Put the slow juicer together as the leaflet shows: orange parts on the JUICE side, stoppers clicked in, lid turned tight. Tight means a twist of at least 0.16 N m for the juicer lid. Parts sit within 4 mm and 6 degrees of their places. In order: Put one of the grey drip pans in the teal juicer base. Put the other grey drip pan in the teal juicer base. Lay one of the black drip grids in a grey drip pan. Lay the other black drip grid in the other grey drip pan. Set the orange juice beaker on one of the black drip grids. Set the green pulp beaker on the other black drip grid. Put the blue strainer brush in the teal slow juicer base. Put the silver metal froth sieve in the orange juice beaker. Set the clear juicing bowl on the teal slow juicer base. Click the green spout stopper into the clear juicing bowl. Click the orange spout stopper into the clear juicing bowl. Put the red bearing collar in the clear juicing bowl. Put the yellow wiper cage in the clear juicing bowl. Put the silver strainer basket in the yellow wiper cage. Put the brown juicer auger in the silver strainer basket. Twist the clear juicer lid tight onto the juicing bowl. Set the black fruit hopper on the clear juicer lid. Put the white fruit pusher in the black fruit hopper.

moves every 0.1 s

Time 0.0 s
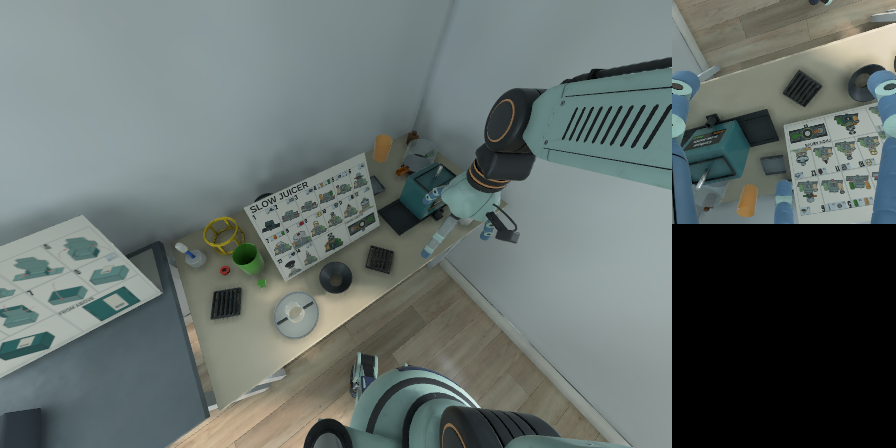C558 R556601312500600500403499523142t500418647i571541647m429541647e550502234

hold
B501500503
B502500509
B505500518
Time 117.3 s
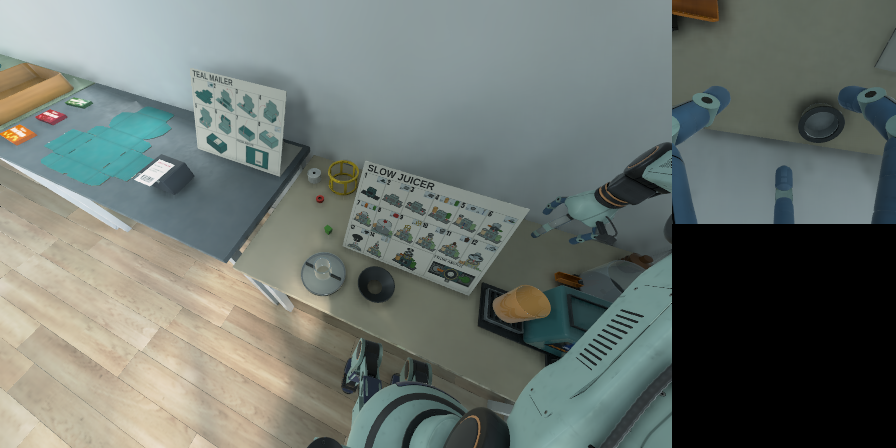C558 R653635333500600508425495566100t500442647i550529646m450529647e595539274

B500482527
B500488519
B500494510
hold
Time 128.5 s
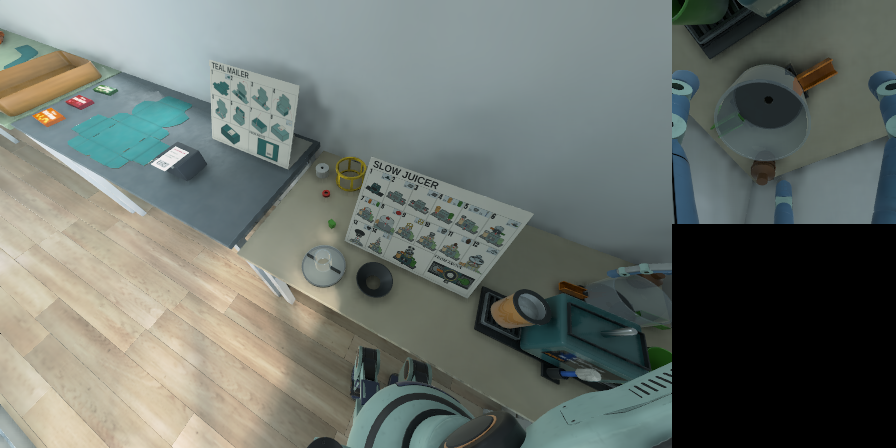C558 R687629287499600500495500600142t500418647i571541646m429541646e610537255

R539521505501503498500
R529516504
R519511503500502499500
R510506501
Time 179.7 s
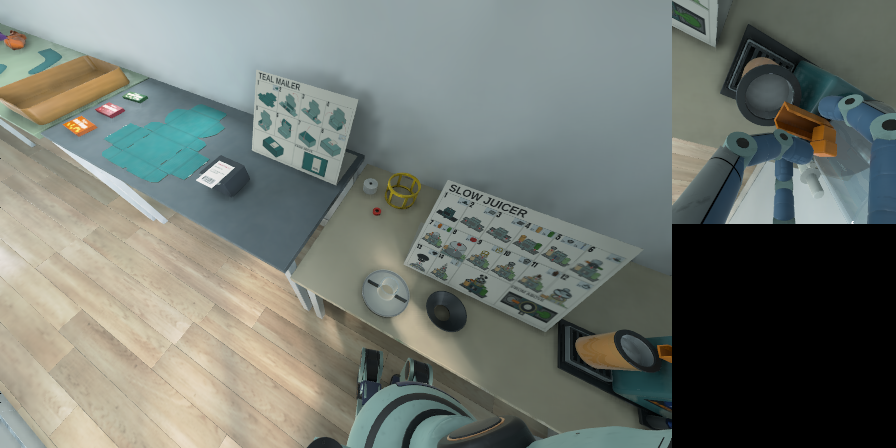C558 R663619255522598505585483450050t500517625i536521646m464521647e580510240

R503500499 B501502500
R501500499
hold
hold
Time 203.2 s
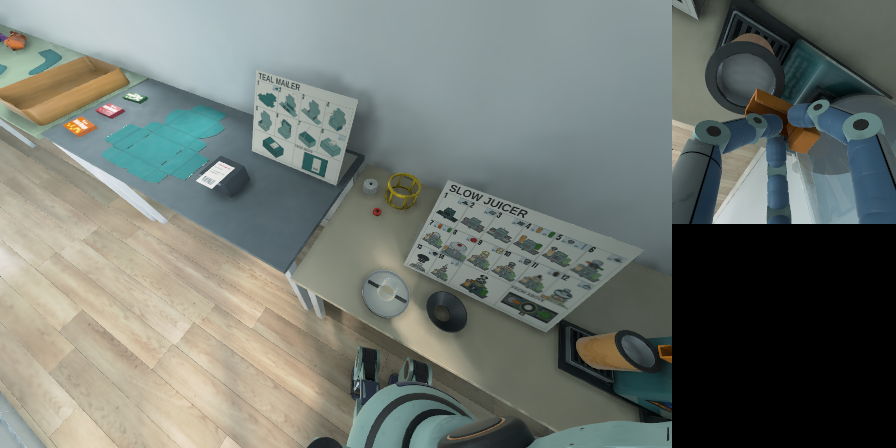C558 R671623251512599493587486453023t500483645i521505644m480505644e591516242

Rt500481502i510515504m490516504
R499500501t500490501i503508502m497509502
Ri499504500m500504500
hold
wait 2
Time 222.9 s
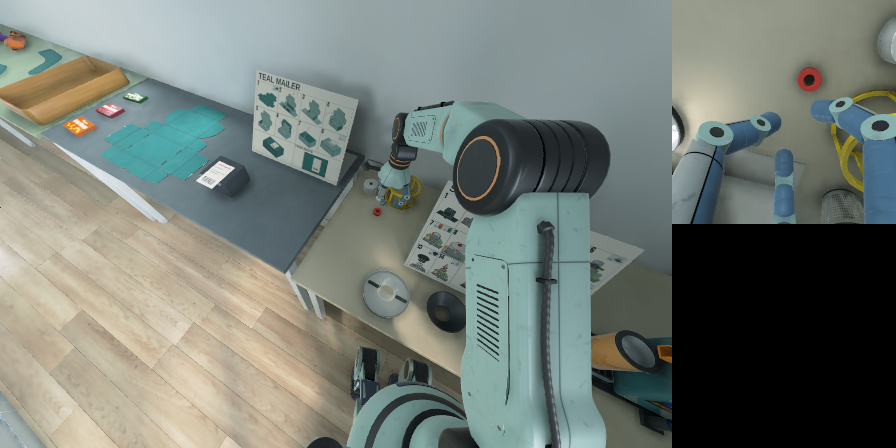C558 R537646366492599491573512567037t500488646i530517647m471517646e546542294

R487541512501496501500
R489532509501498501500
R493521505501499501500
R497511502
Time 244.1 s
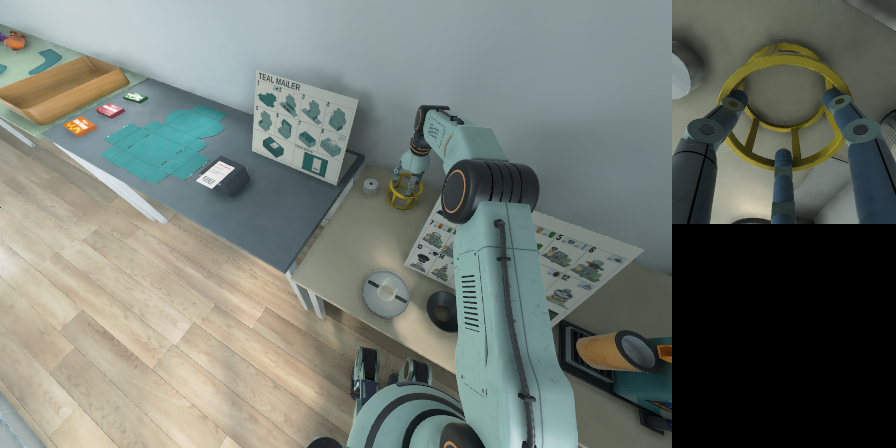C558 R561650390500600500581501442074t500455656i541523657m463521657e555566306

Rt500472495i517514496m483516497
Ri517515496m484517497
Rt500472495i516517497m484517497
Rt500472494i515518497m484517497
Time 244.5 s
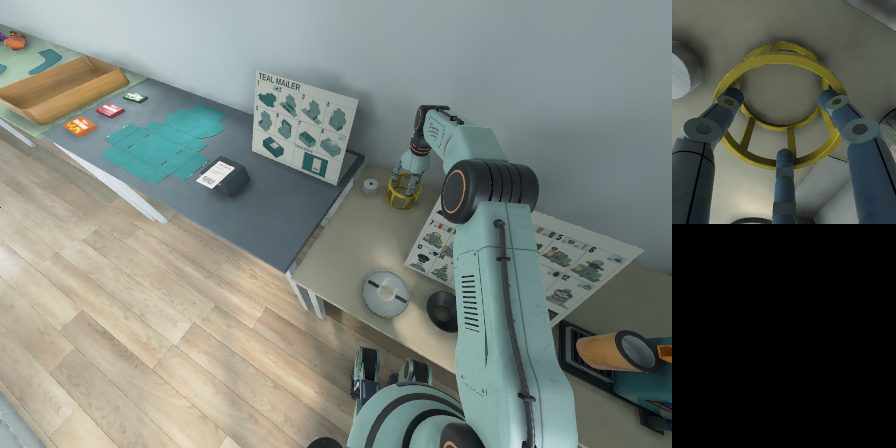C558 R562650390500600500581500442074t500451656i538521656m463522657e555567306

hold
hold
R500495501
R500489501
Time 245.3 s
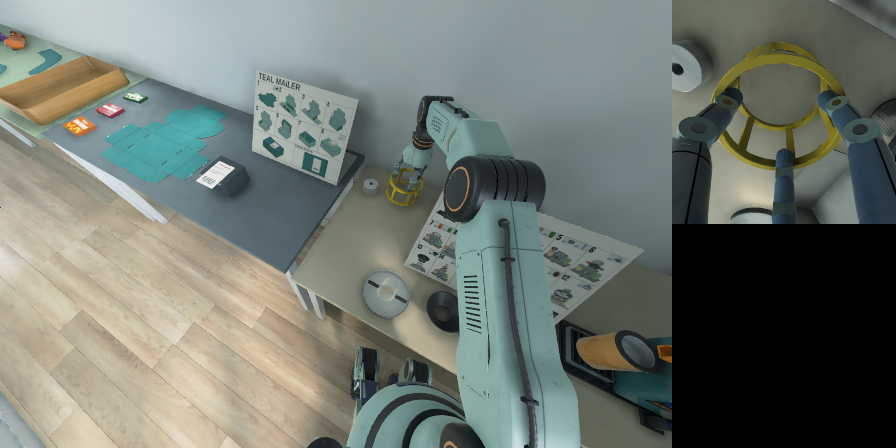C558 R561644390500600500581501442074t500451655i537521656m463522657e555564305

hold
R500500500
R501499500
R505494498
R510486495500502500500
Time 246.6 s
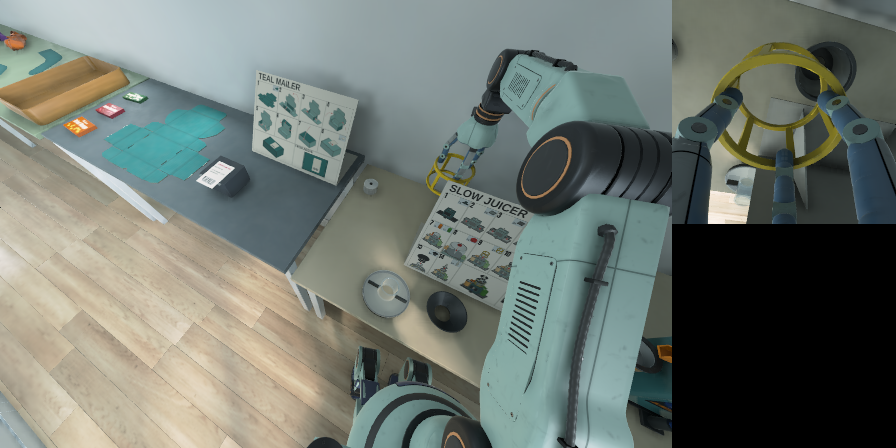C558 R589613374499600500569501428074t500451655i537521656m463522657e566542292

R535468476499507500500
R534467474499507499500
R534467474500508499500
R533467474500508500500
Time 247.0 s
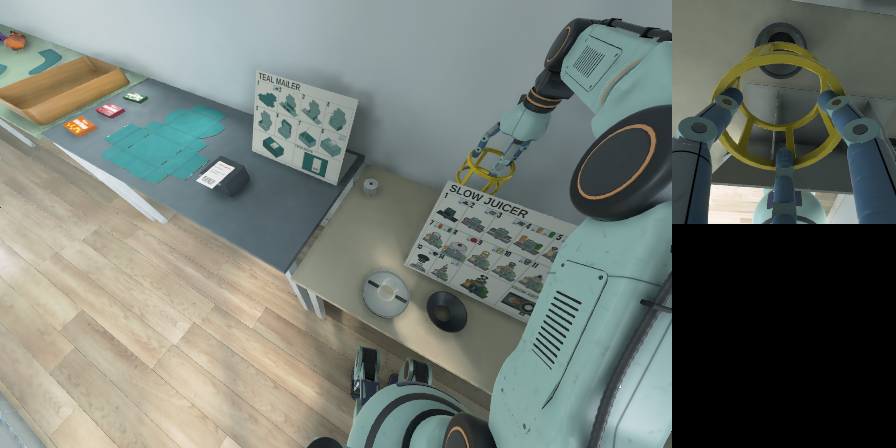C558 R604598363500600501560501420074t500451655i537521656m463522657e571534284

R532467473499508500500
R532466472499508500500
R531467472499508500500
R531468471499508500500
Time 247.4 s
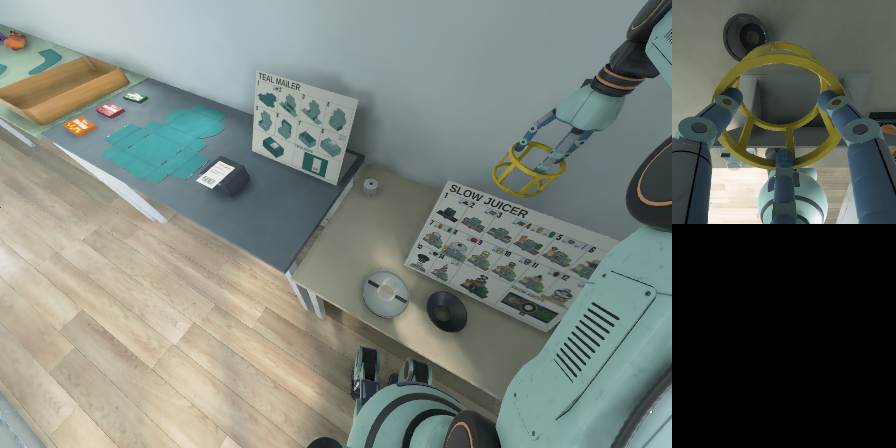C558 R618584350499600500550500413074t500451655i537521656m463522657e576528276

R533473468499509500500
R535479465500510499500
R535487462500510499500
R535492460499511500500
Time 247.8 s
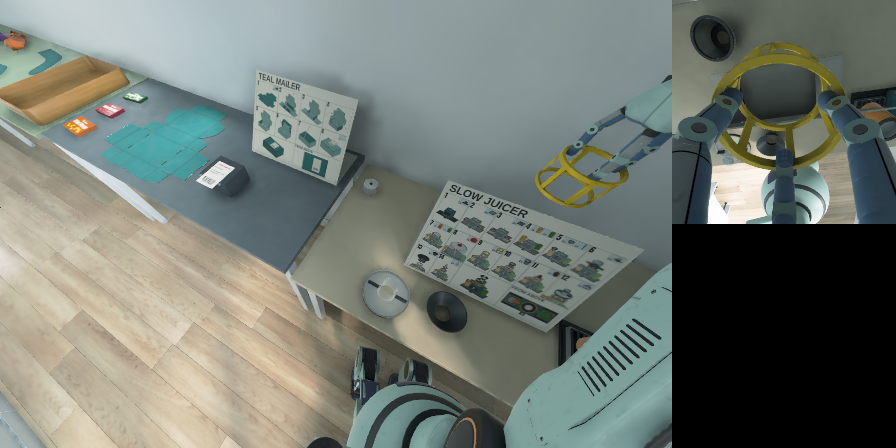C558 R633576334500600500536500407074t500451655i537521656m463522657e580524268

R536495459499511500500
R535497459499511500500
R533498459499511500500
R534500458499512499500
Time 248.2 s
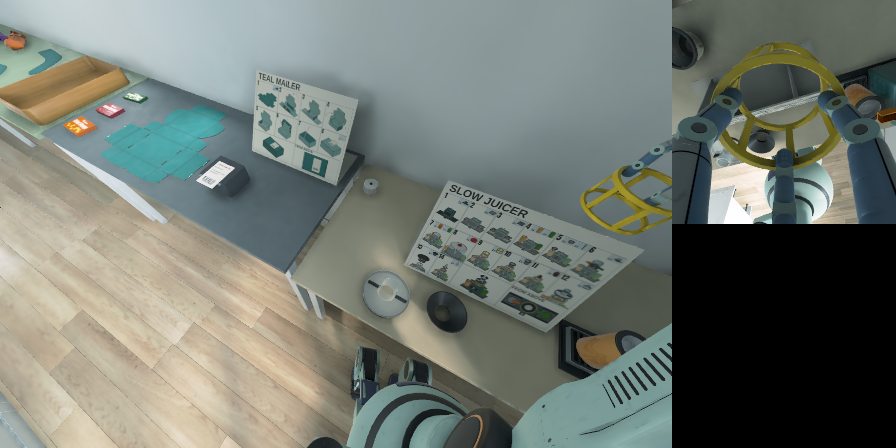C558 R648575316499600499520500402074t500451655i537521656m463522657e584521260

R533501457499511499500
R532501457499511500500
R531502457500512500500
R531503456499512499500
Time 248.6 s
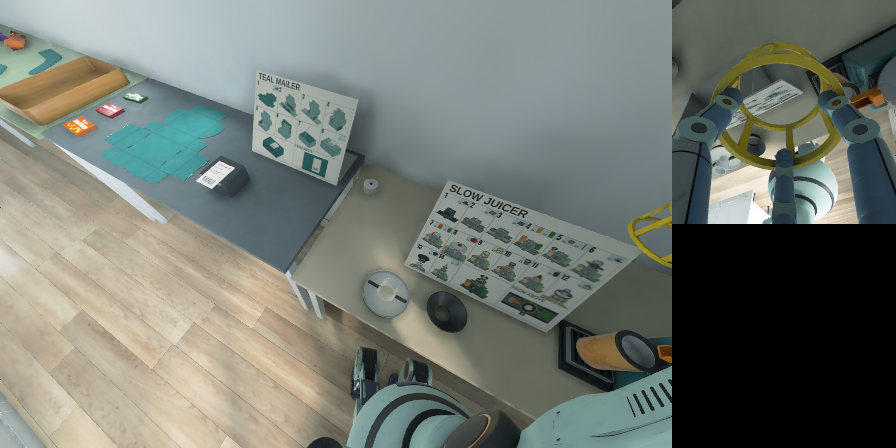C558 R662576297499600499502499400074t500451655i537521656m463522657e589520254

R530502455499511499500
R529502455499511499500
R528503455499511500500
R527503454499512500500
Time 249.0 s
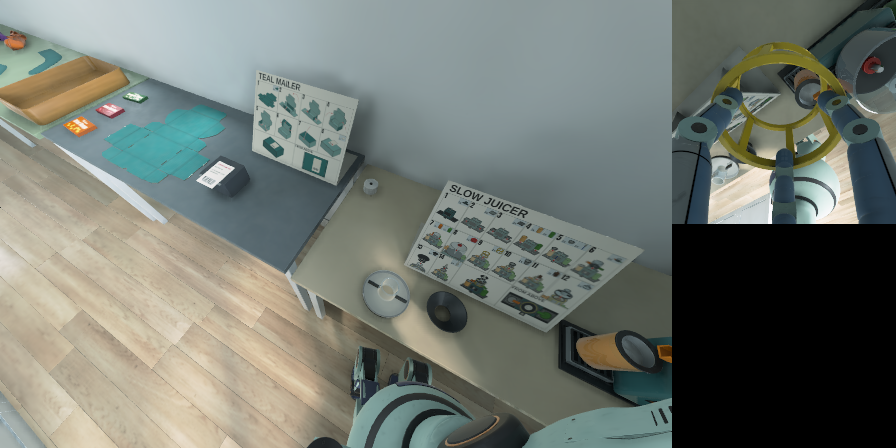C558 R675577276499600499484499401074t500451655i537521656m463522657e595521247

R525502453499511499500
R524502452500511499500
R523503452500511500500
R522504452499511500500
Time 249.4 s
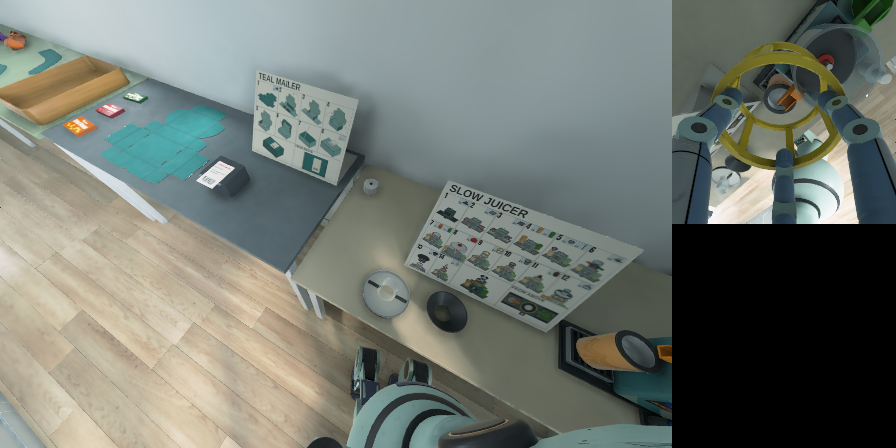C558 R686578255499600499468499405074t500451655i537521656m463522657e601522240

R519507455499510499500
R515510460499509499500
R510511469499507500500
R506509481499504500500
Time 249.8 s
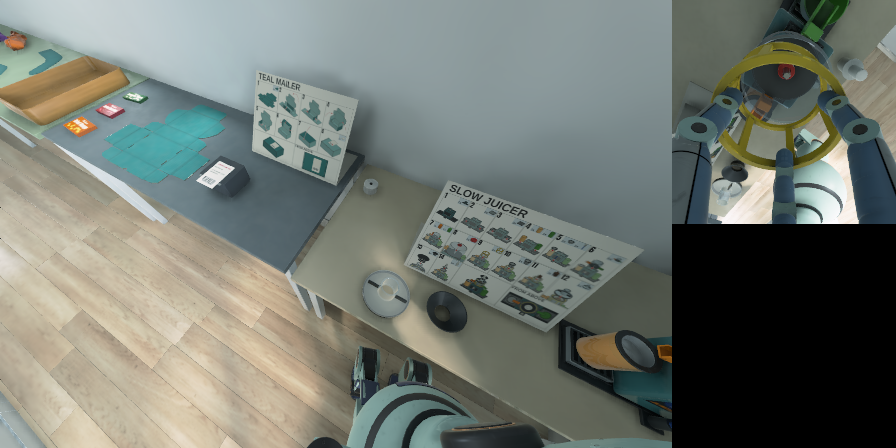C558 R691582240499600498456498410074t500451655i537521656m463522657e606525234

R503505491
hold
R500500500
hold
R500501500
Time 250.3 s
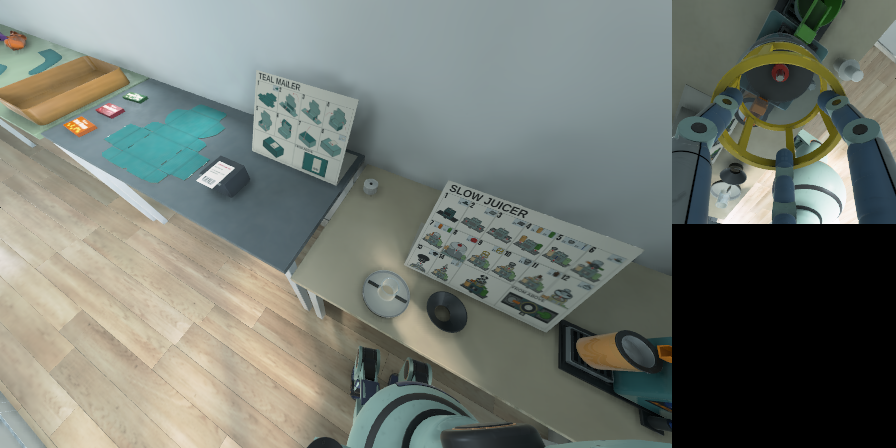C558 R692583238499600498456498410074t500451655i537521656m463522657e607525233

R499505500
R499509500500501500500
R499510500
R500510500
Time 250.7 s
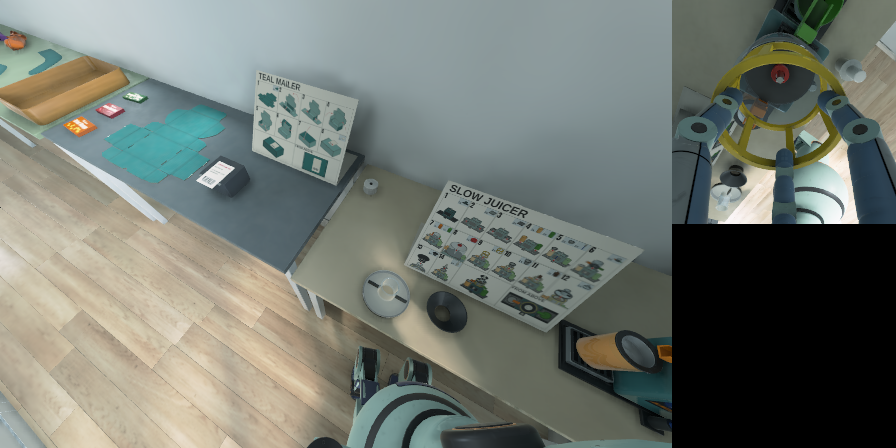C558 R692586238499600498455498411074t500451655i537521656m463522657e606525233

R500512500
R500515500
R499520500
R499523500501500499500
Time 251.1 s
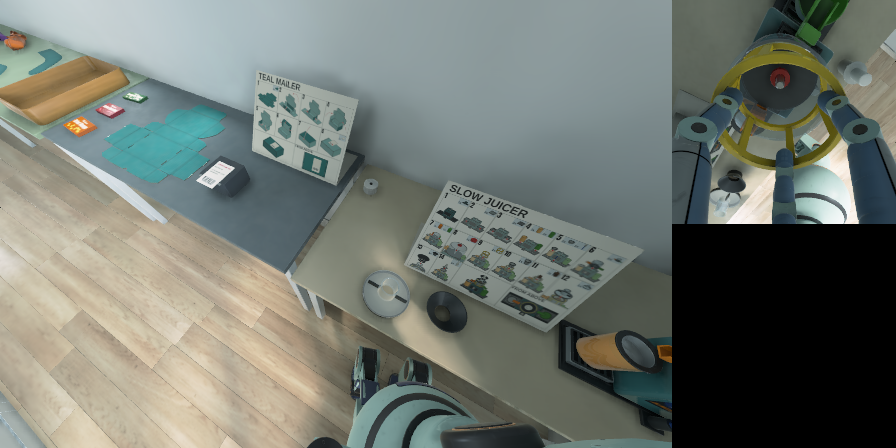C558 R692593238499600498455498411074t500451655i537521656m463522657e607525233

R500523500
R500523500500500500500
R500522500
R500519500
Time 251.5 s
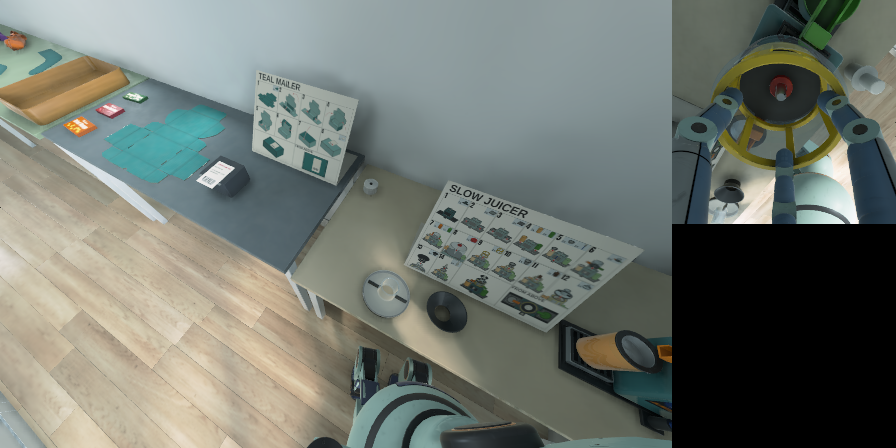C558 R692603238499600498455498411074t500451655i537521656m463522657e607526234

R500515500
R499511500
hold
R500501500
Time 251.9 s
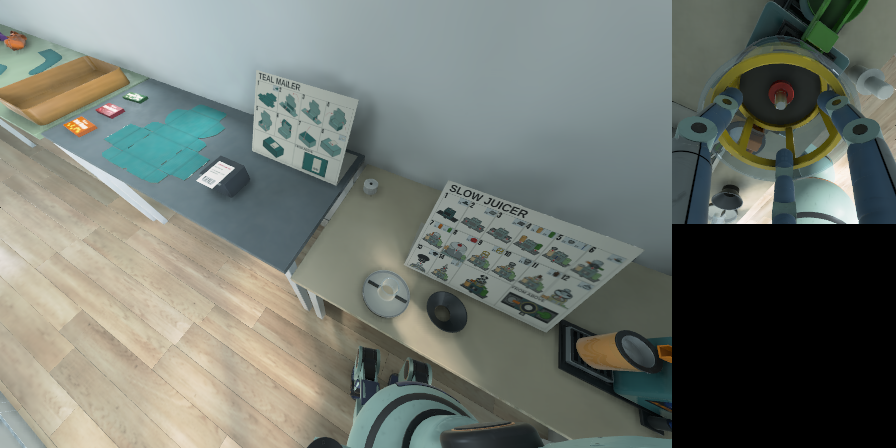C558 R692608238499600498455498411074t500451655i537521656m463522657e608526234

hold
hold
Rt500524501i474490499m524484498
Rt500555493i473490499m528482497
Rt500581475i473490498m525483497
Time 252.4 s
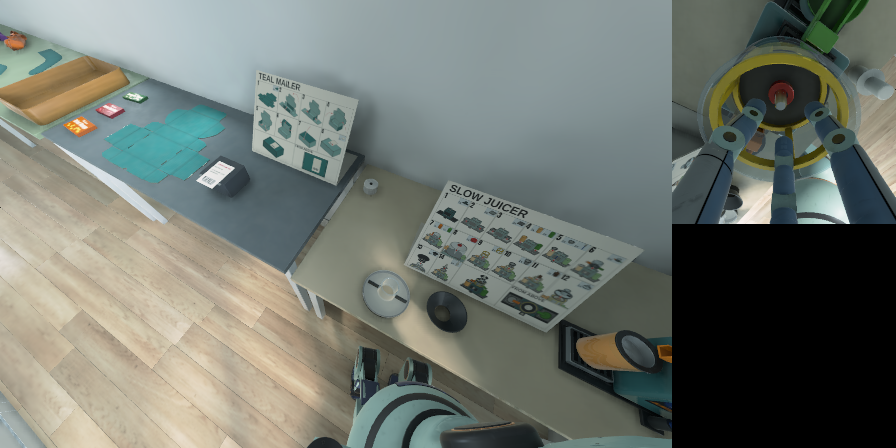C558 R692608238499600498455498411021t500488654i518515657m482510656e608526234

R500499500t500563471i488494498m510493498
R500492500t500529482i498498499m499500500
R500485500
R500483499t500502498i502501500
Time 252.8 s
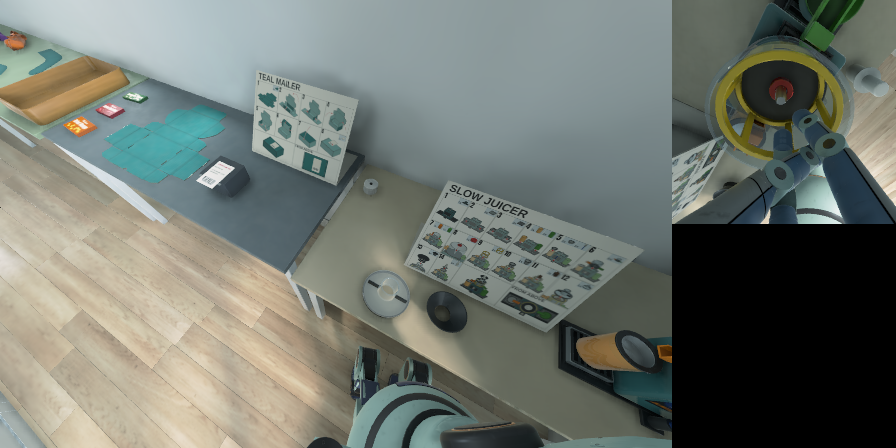C558 R692604238500600498455498411027t500532631i512512655m485507655e608526234

R500484499
R500490500t500501499
hold
hold
R500500500
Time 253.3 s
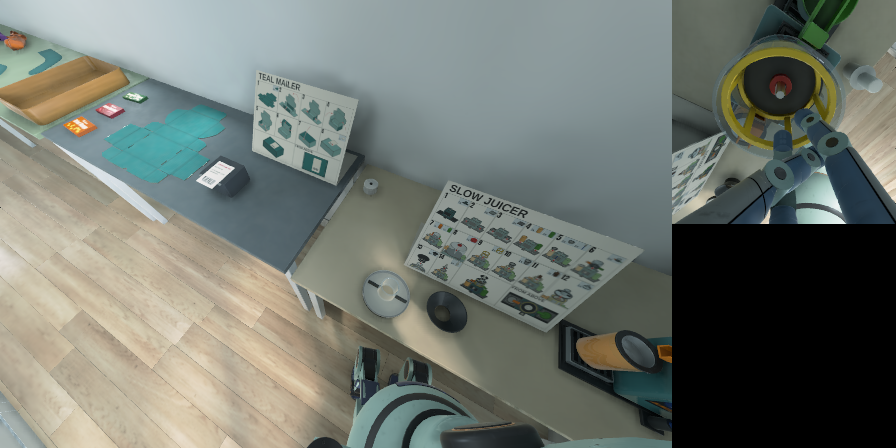C558 R692601238500600498455498411029t500533630i513512655m485507655e607525234

R500499501
R498494504500498500500
R494489509500496500500
R487486520500493500500
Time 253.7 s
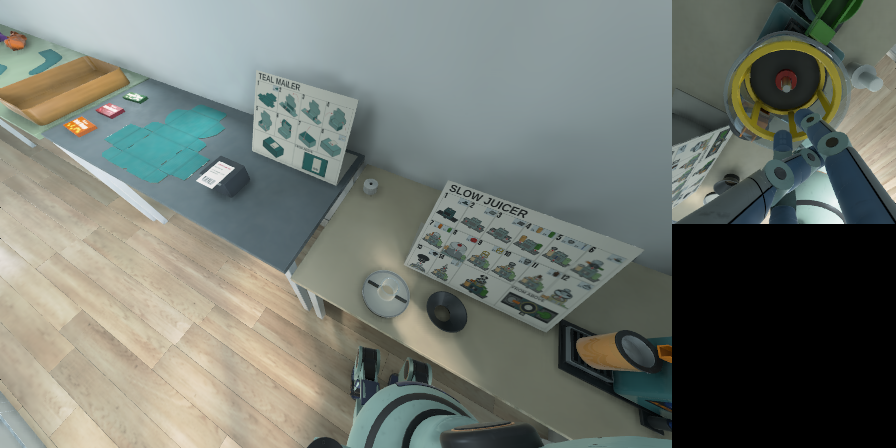C558 R690597241500600498459498409029t500533630i513512655m485507655e605524234

R480488531500489500500
R474492540500485500500
R472496544500483501500
R471497545501483501500
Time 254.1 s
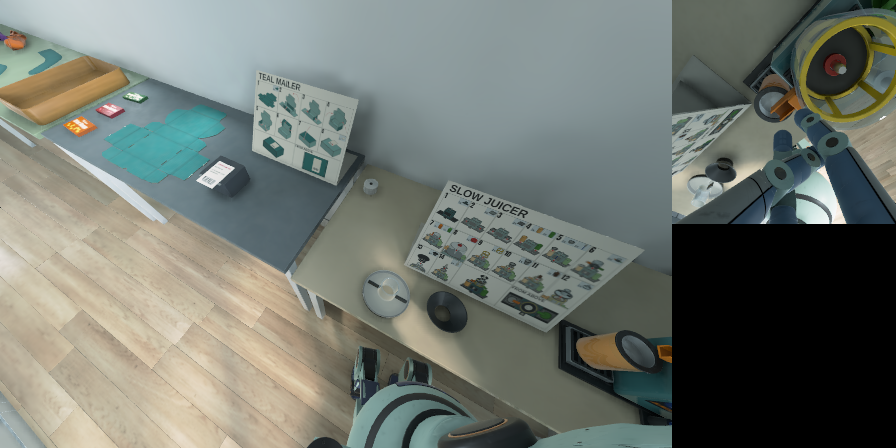C558 R679594259500600498481498402029t500533630i513512655m485507655e597519240

R471498545501483501500
R471498544500483501500
R471498545501483500500
R471498545501483500500
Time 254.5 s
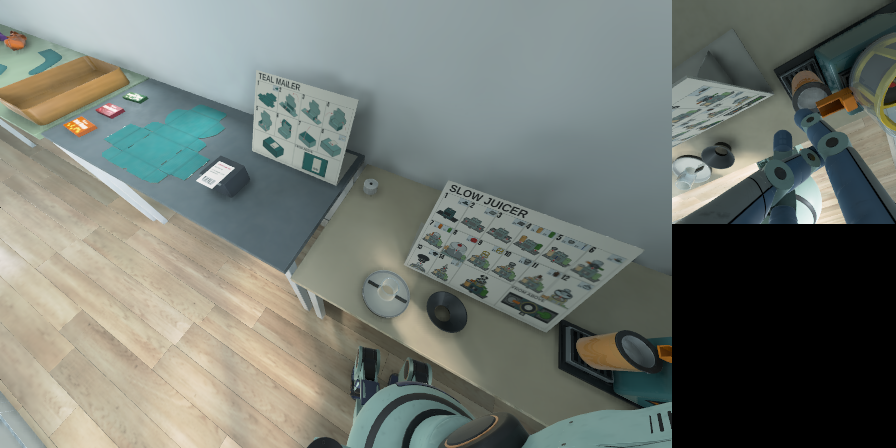C558 R666593279501600499507499400029t500533630i513513655m485507655e588516246

R471498544501484501500
R471498545501484501500
R471498545500483501500
R471498545500483501500
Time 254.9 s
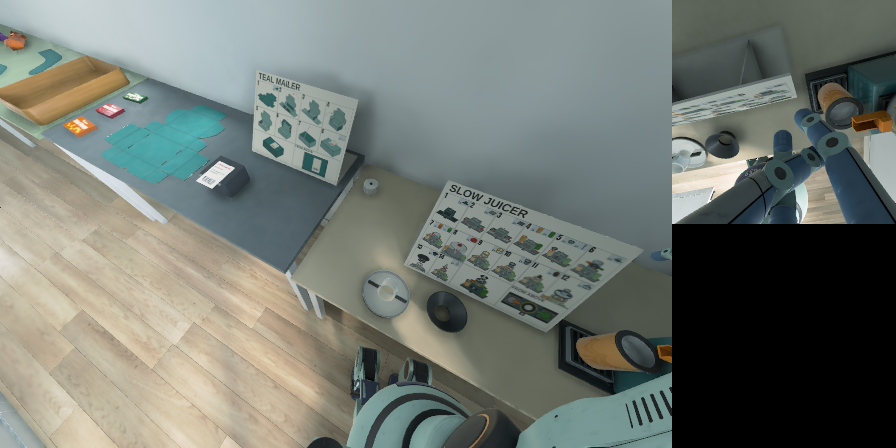C558 R653592298500600498532498405029t500533630i513513655m485507655e582516252

R471498545501483501500
R471499545501483501500
R471501545501483500500
R471504545501483500500
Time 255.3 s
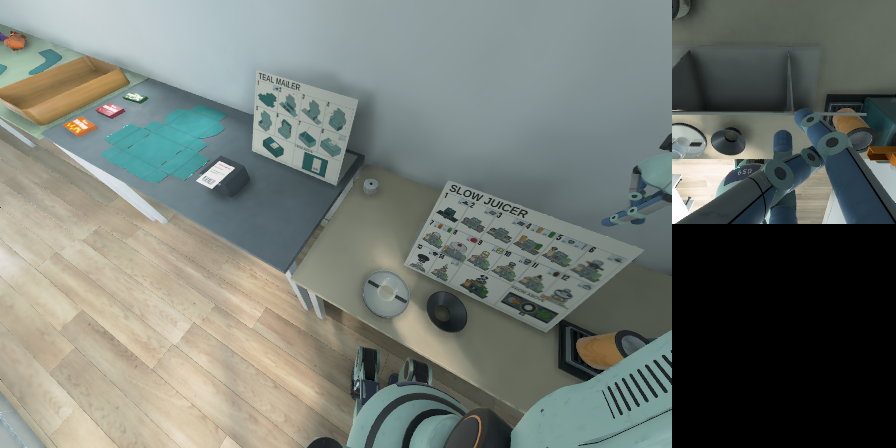C558 R640592318500600499555499417029t500533630i513513655m485507655e579518258

R472509543501484501500
R472514543501484501500
R472519542501484500500
R474525539501485500500
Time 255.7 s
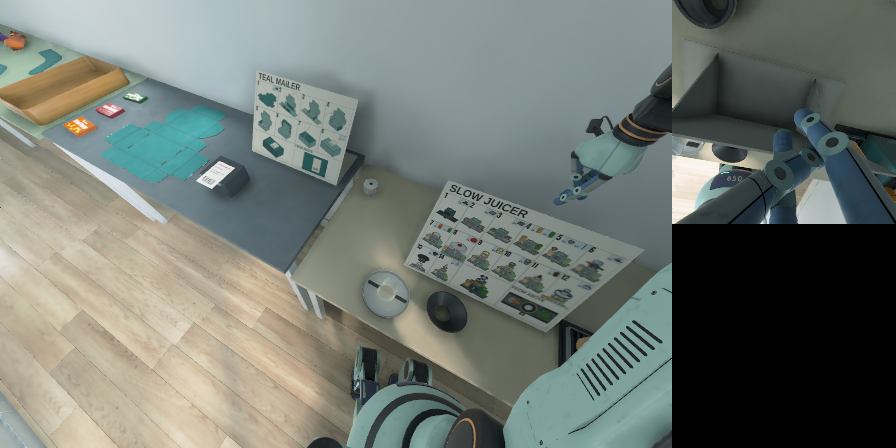C558 R628599337500600499574499433029t500533630i513513655m485507655e578522267

R476530536501486501500
R478535534501487501500
R479538532501488500500
R480539530501489500500
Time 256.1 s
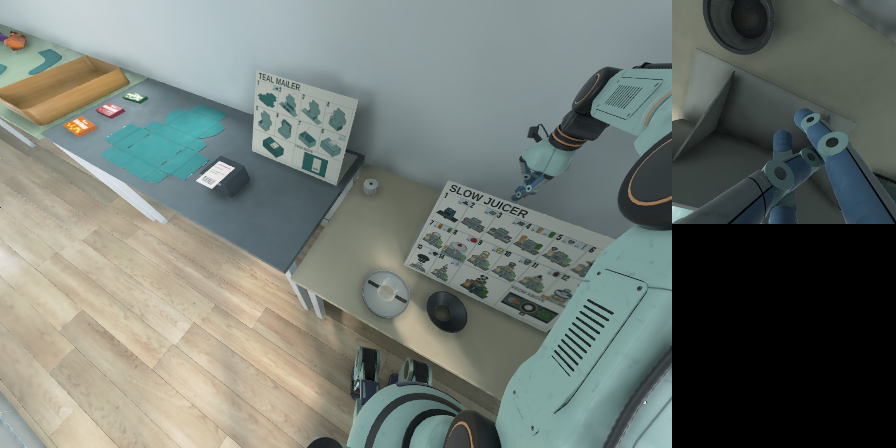C558 R618615352500600499585500448029t500533630i513513655m485507655e577531278

R480539530501489500500
R480540530501488500500
R480539530501488500500
R481536528501489500500
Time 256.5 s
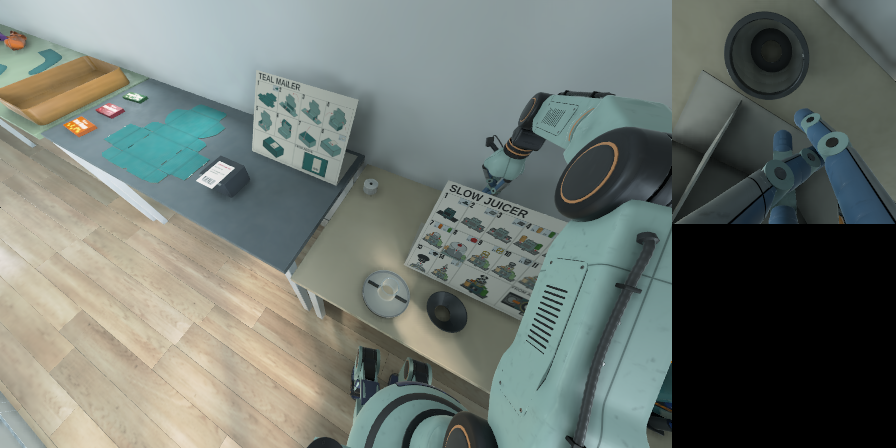C558 R610632365500600499593500464029t500533630i513513655m485507655e576542288

R483532525500491500500
R488524519500493500500
R492516512501495500500
R496508506
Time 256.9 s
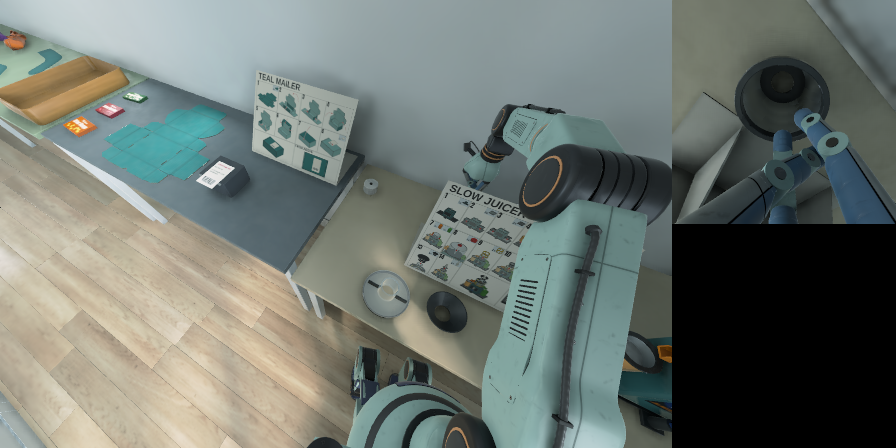C558 R605641372500600499596500473029t500533630i513513655m485507655e575553295

hold
hold
hold
R501504499
R501509499
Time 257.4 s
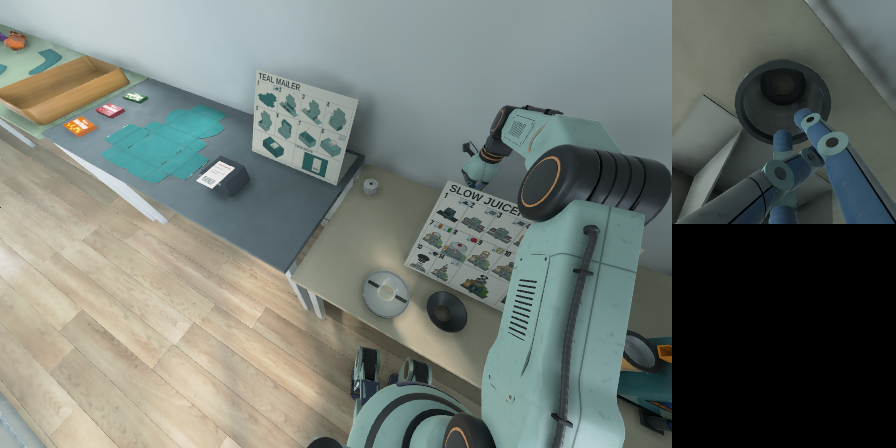C558 R605642372500600500596500473029t500533630i513513655m485507655e575553296

R502512499
R501514499
R500513500
R500511500
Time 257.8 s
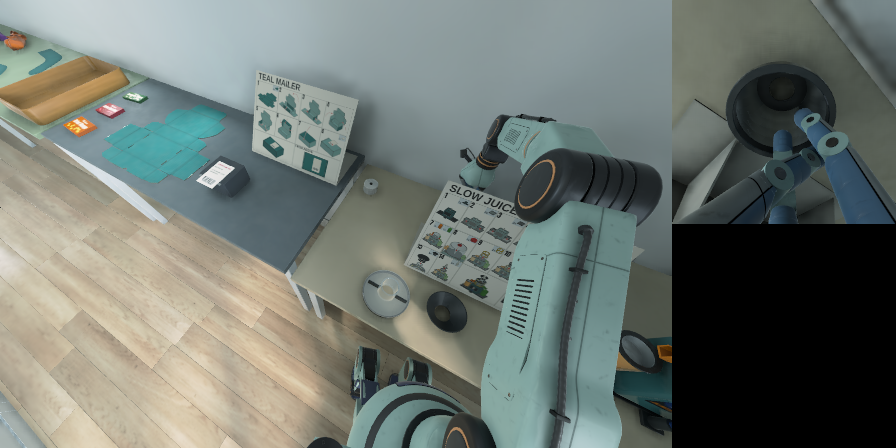C558 R605648372500600500596500473029t500533630i513513655m485507655e576556297

hold
hold
R500500500
hold
Rt500493505i510500500m493505500
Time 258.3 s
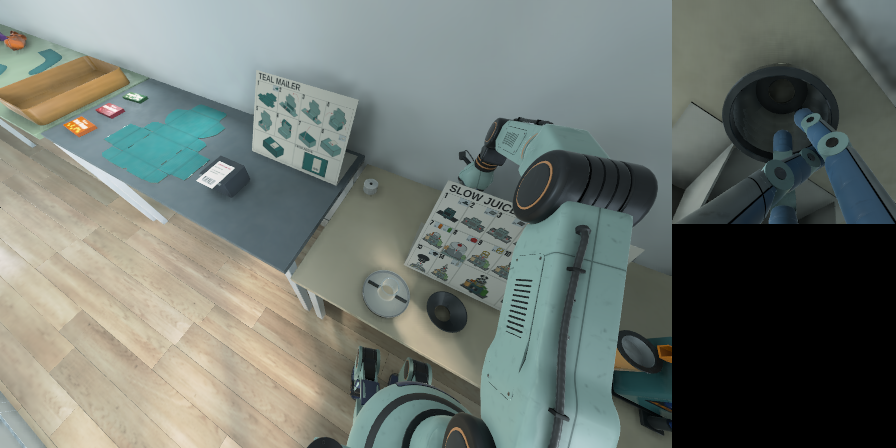C558 R605649372500600500596500473029t500533630i513513655m485507655e576556297

Rt500489507
Rt500489507i509501500m493505500
Rt500492503i518509502m484510502
Rt500479512i519511502m481511502
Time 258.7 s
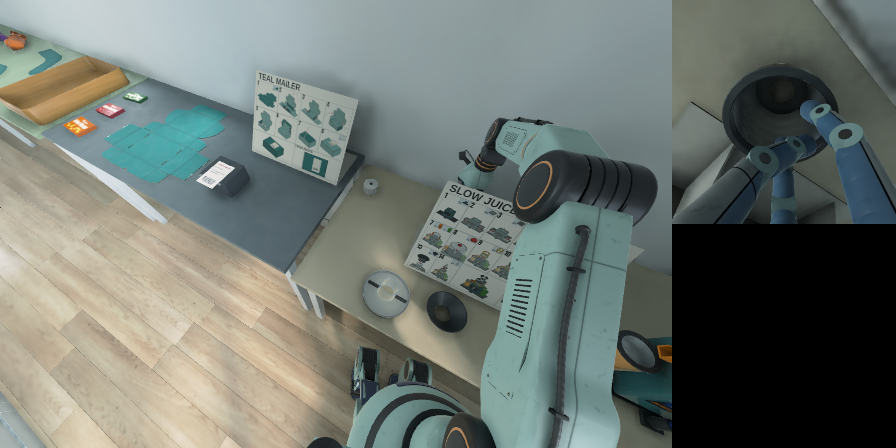C558 R605649372500600500596500473037t500522637i525514656m475514656e576556297

Rt500475513i519511501m481511501
Rt500475512i519511499m481511499
Rt500473509i520509498m480509498
Rt500472506i522506498m478506498
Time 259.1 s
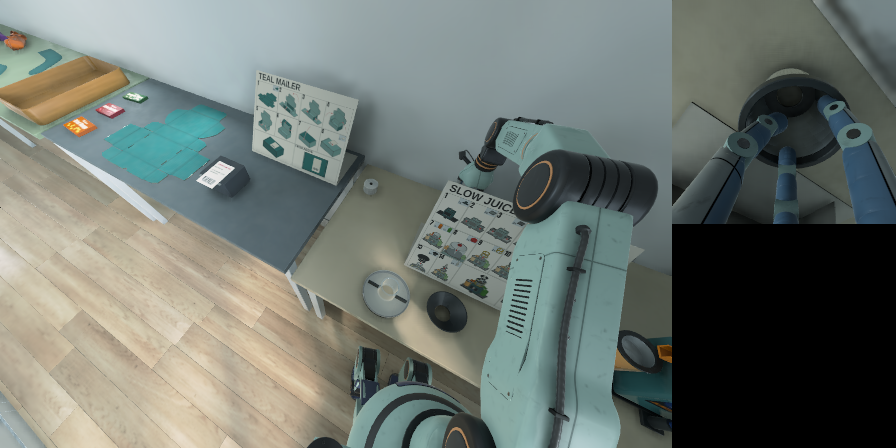C558 R605649372500600500596500473046t500491652i534525657m467525657e576556297

Rt500472504i525502497m475502498
Rt500473501i527498497m473498497
Rt500472500i527498497m473498497
Rt500472500i526499497m474499497
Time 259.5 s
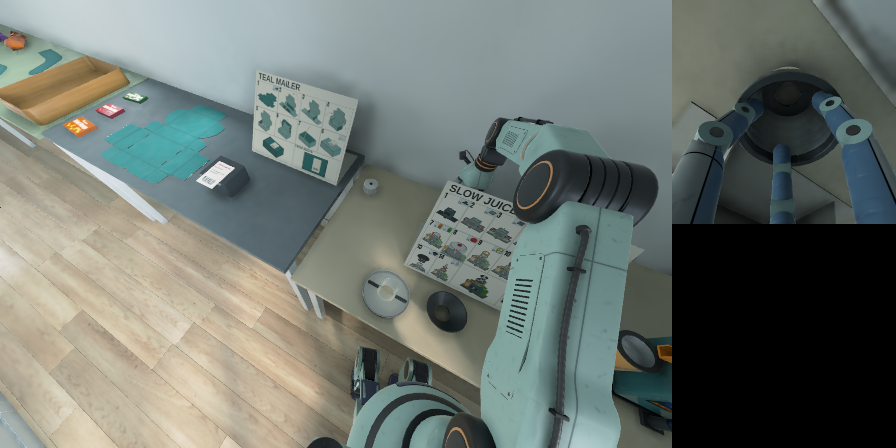C558 R605649372500600500596500473054t500468655i534515656m467514657e576556297

Rt500472499i511507500m489508500
Rt500472498i515513500m483515500
Rt500472498i517516500m484516500
Rt500472497i517516500m483515500
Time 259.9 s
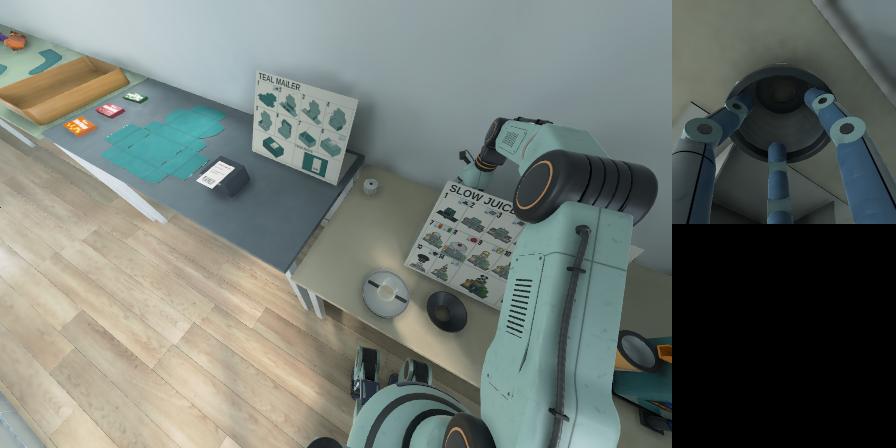C558 R605649372501600500596499473056t500461655i534510656m467511656e576556297

Ri516518500m484517500
Ri512524499m487522500
Ri512525499m488525499
Ri512525499m488525499
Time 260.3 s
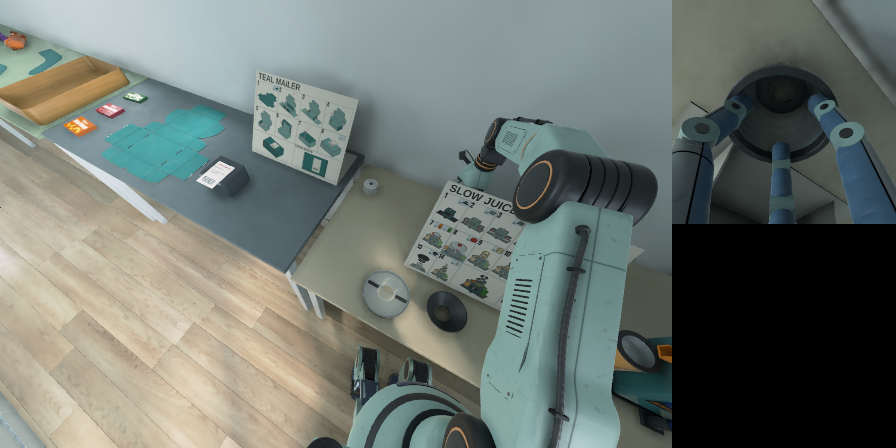C558 R605649372501600500596499473055t500461654i529516657m471516657e576556297

Ri512524498m488525498
Ri513522498m487522498
hold
hold
